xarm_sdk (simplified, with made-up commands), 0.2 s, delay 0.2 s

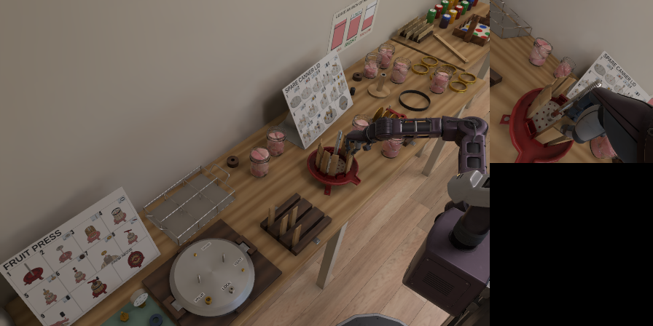R 517 -358 184, 1 0 -100, 99 -14 1, 4, tips 13 29 104, 21 44 106, 5 46 105, -8 34 51, -18 34 46. Base. Camera 105 755 1331, 44 -51 -74, -76 -65 0
arm.set_servo_cartesian([516.7, -357.8, 184.0, 179.5, -0.2, 82.2])
arm.set_gripper_position(38)
arm.move_thumb(13.2, 28.7, 104.2)
arm.move_index(20.6, 44.3, 106.1)
arm.move_middle(5.2, 45.6, 105.2)
arm.move_ring(-8.1, 34.4, 50.7)
arm.move_little(-18.0, 33.7, 45.8)
base.move(0.0, 0.0, 0.0)

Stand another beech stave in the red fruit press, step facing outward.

arm.set_servo_cartesian([513.4, -358.9, 171.1, 178.4, -0.7, 82.6])
arm.set_gripper_position(0)
arm.move_thumb(13.9, 34.2, 102.9)
arm.move_index(19.7, 41.2, 104.9)
arm.move_middle(5.0, 43.2, 104.2)
arm.move_ring(-8.2, 34.5, 50.6)
arm.move_little(-17.6, 33.7, 46.2)
base.move(0.1, -0.1, 0.0)
